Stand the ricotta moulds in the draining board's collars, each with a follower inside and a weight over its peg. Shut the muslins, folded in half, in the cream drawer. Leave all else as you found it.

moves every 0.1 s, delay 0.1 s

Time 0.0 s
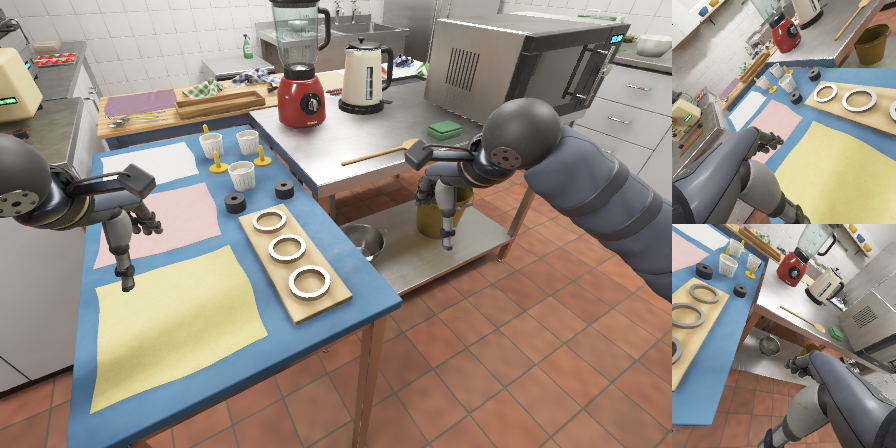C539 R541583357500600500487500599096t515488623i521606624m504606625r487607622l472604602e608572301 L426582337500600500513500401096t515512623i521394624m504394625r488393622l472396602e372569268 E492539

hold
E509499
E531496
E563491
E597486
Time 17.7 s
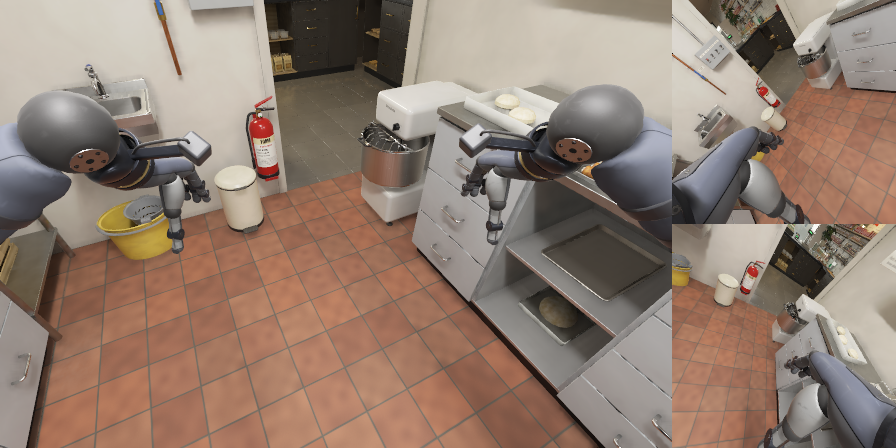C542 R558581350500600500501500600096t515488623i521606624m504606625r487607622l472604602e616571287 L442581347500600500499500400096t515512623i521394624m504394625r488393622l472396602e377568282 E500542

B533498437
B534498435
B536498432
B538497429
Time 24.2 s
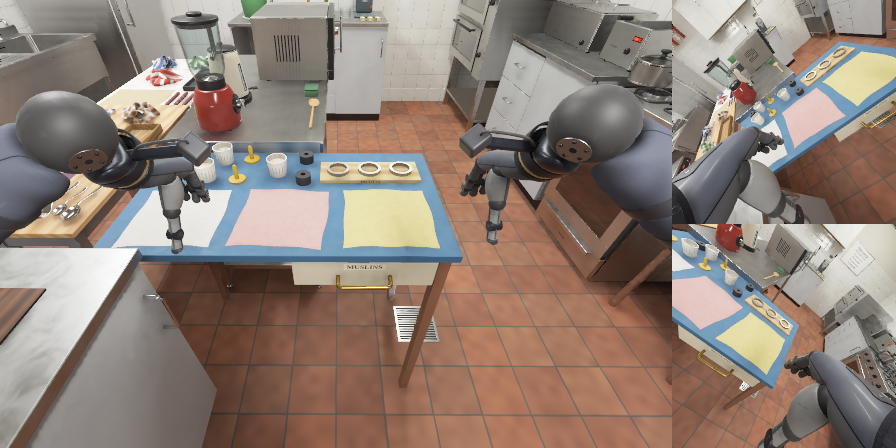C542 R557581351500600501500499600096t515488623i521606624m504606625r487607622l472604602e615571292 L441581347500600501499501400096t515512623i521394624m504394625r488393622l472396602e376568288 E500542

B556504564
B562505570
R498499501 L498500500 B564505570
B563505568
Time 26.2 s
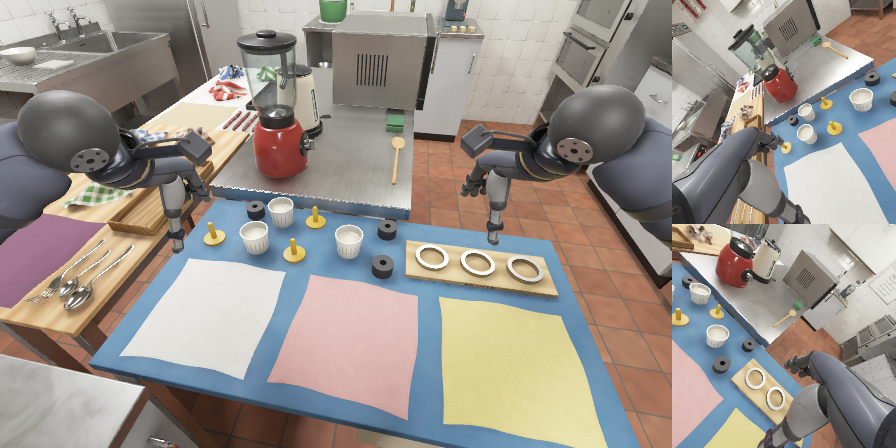C542 R558582350500600500500500600096t515488623i521606624m504606625r487607622l472604602e617571286 L442581347500600500499500400096t515512623i521394624m504394625r488393622l472396602e378568286 E500542

B546497453
B535498464
B522499478
R498497496 B509499491
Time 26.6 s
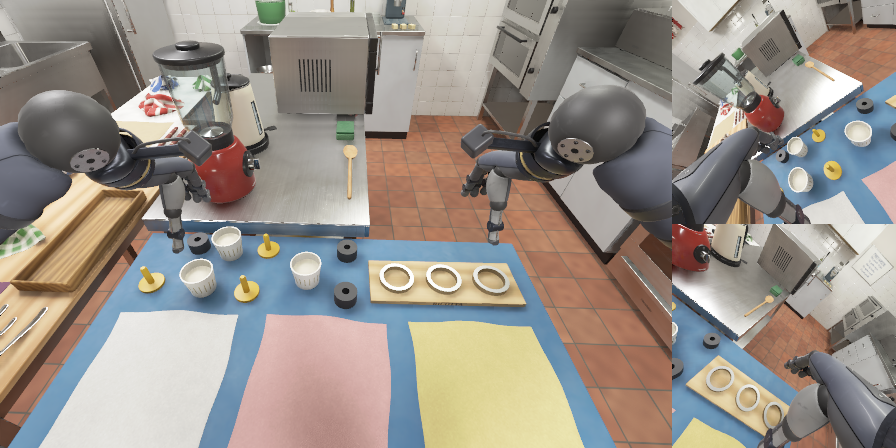C542 R558582350500600499500501600096t515488623i521606624m504606625r487607622l472604602e617571284 L442582346500600499499499400096t515512623i521394624m504394625r488393622l472396602e378568285 E500542

R496497497 L497499496
R497498497
L499499498
hold
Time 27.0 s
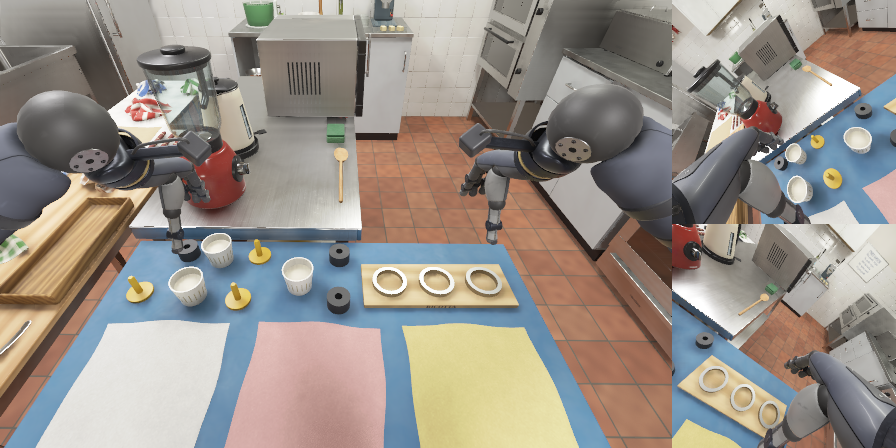C542 R557581350500600500500500600096t515488623i521606624m504606625r487607622l472604602e617571287 L442581347500600500499500400096t515512623i521394624m504394625r488393622l472396602e378568286 E500542

hold
hold
R500499499
hold
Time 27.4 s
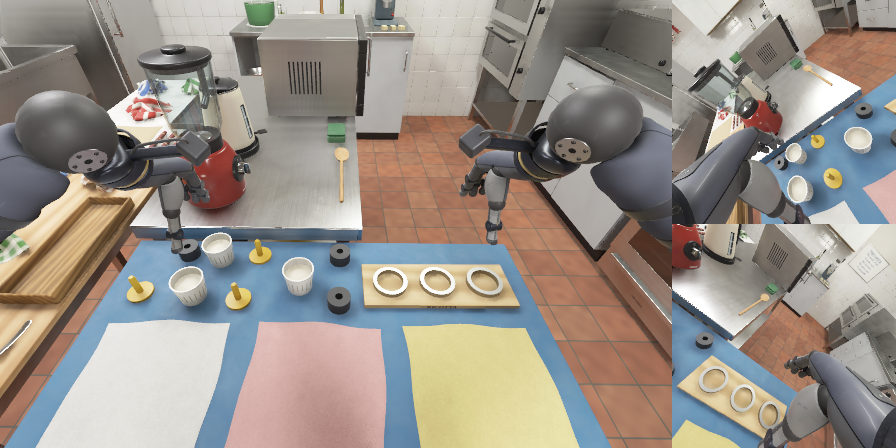C542 R557582350500600500500500600096t515488623i521606624m504606625r487607622l472604602e617571286 L441581346500600500499500400096t515512623i521394624m504394625r488393622l472396602e378568285 E500542

hold
hold
B500500500 E500507
E500524
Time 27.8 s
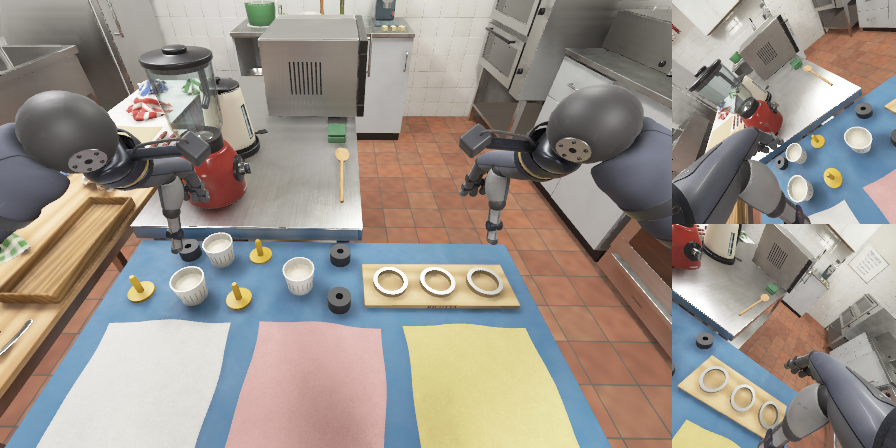C542 R557582350500600500500500600096t515488623i521606624m504606625r487607622l472604602e617571286 L442581347500600500499500400096t515512623i521394624m504394625r488393622l472396602e378568286 E500542

E500540
E500542
hold
hold
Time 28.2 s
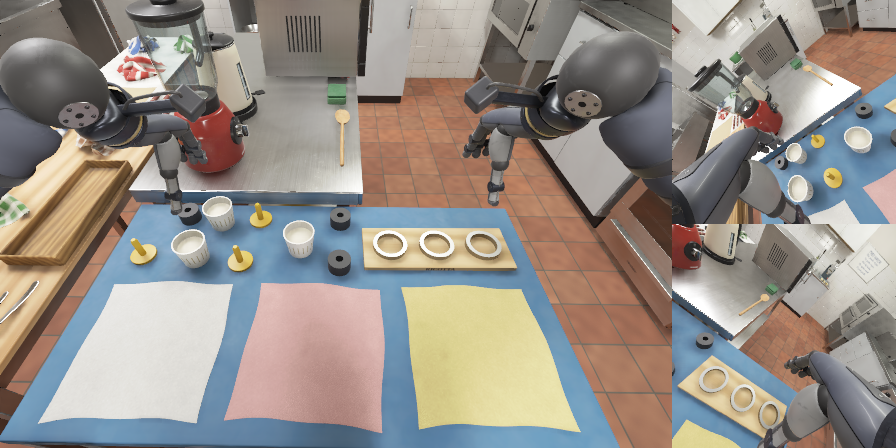C549 R557579352500600500500500600096t515488623i521606624m504606625r487607622l472604602e617569288 L442579348500600500499500400096t515512623i521394624m504394625r488393622l472396602e378566287 E500549

hold
hold
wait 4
Ri501500500r500495501
Rm501500500r500472499l501485506
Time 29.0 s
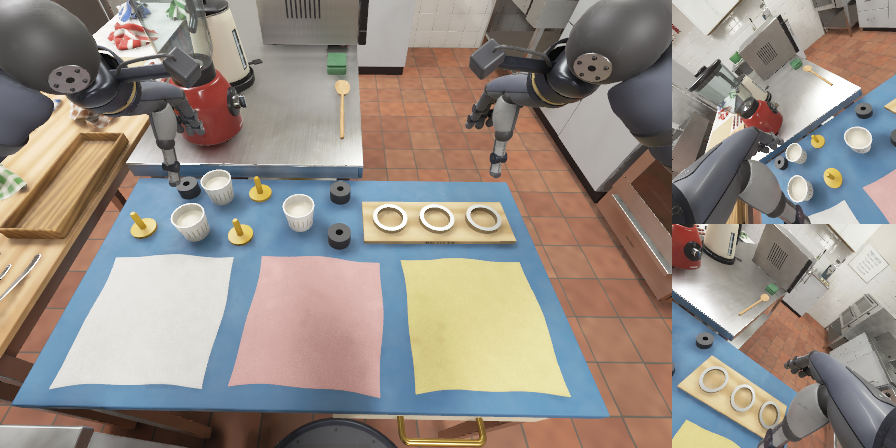C552 R557578353500600500500500600096t515488623i521606624m504606625r487607622l472604602e617568288 L442578349500600500499500400096t515512623i521394624m504394625r488393622l472396602e378565288 E500552

Ri502500500m502500500r501440477l505454502
Rr502443452l507438477
Rr505469448l506455454
Rr502494470l504484459
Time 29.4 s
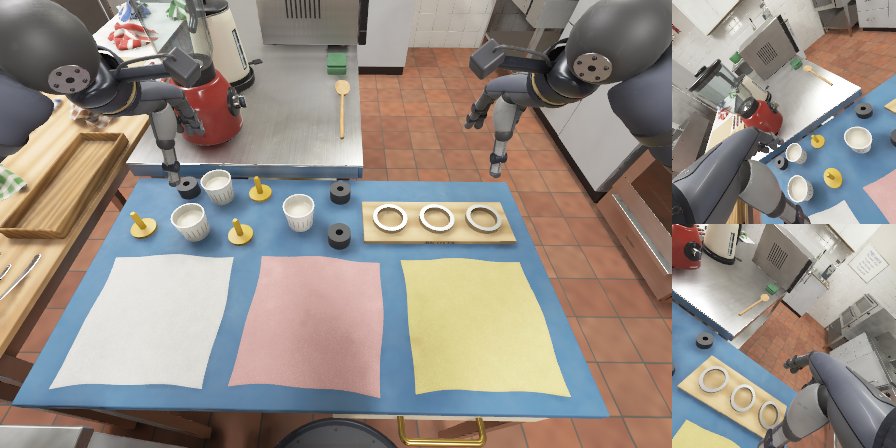C552 R557578353500600500500500600096t515488623i523605624m506606625r489546597l474555602e617568288 L442578349500600500499500400096t515512623i521394624m504394625r488393622l472396602e378565288 E500552

Rr500500490
Rr500500498l501500496
Rr500500499l501500498
Rr500500499 Li501500500r500505501
Lm501500500r500528499l501515506
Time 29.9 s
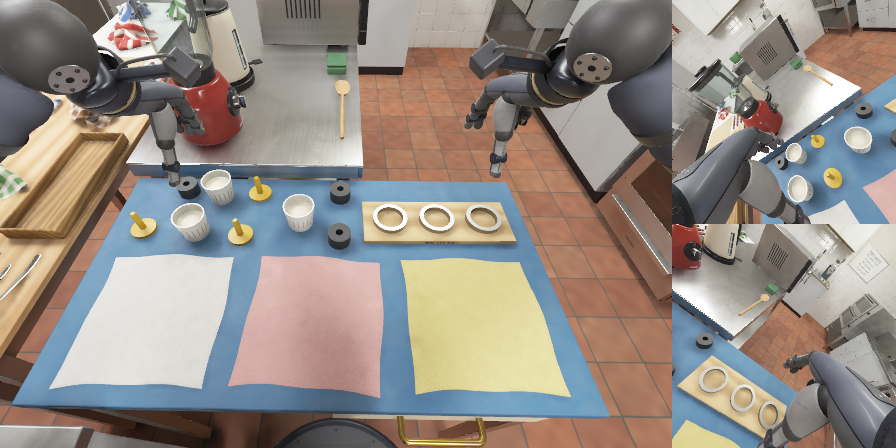C552 R557578353500600500500500600096t515488623i523606624m506606625r490540567l479538561e617568288 L442578349500600500499500400096t515512623i521394624m504394625r488393622l472396602e378565288 E500552

Li502500500m502500500r501560477l505546502
Lr502557452l507562477
Lr505531449l506545454
Ll504516459
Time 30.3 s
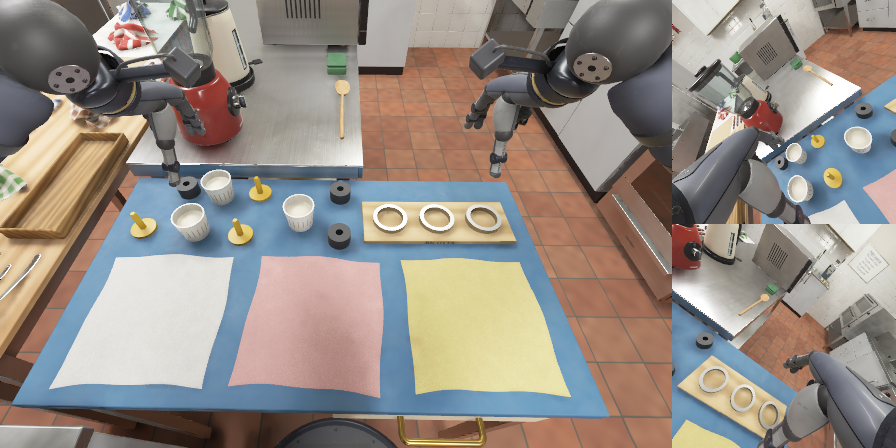C552 R557578353500600500500500600096t515488623i523606624m506606625r490540566l479539560e617568288 L442578349500600500499500400096t515512623i523395624m506394625r489454597l475445602e378565288 E500552

Ll501501482
hold
R498500500t500505501i500494501m500495500 L499501500t500495501i500506501m500505500r500500499l500499497
R493500500500499500500 L497503501r500500499l500499497
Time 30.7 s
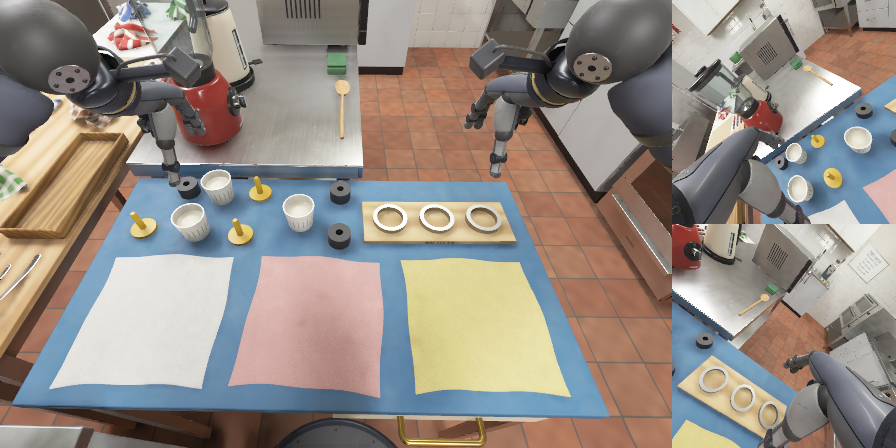C552 R557578353500600500500500600096t515488623i523606624m506606625r490540566l479539560e617568288 L442578349500600500499500400096t515512623i523394624m506394625r490460567l479462563e378565288 E500552

R486500501500497500500t500505501m500495500 L495505502500499500500t500495501m500505500
R479501502500496500500t500506501i500498500m500499500l500500499 L493507503500498500500t500494501i500502500m500501500
R474502503500495500500t500501500i501500500m500498500 L492509503500498500500t500499500i501500500m500502500
R468503504500494500500 L490511504500498500500
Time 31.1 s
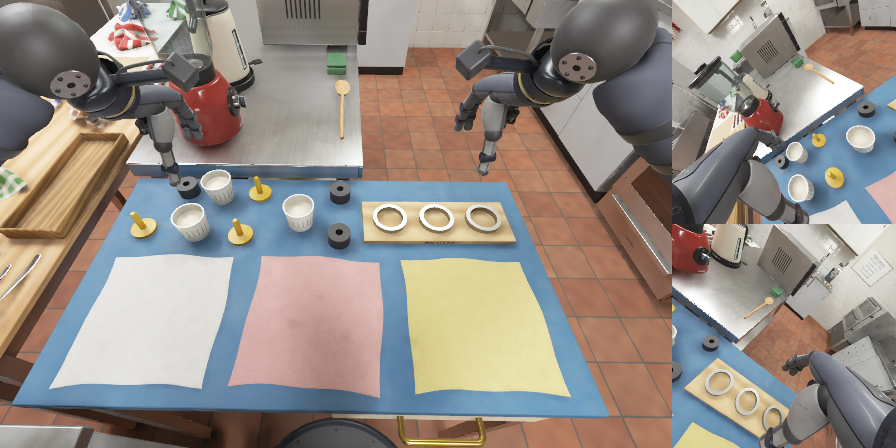C552 R552578353500600500497500600090t515494624i523599625m506601625r490540566l479539560e614568292 L440580350500600500501500400091t515506624i523401625m506399625r490460566l478461560e377566287 E500552

R464505504500494500500 L489513504500498500500
R462507504500493500500 L488515504500497500500
R461509504500493500500 L488517505500497500500
R461510504500493500500 L487519506500497500500
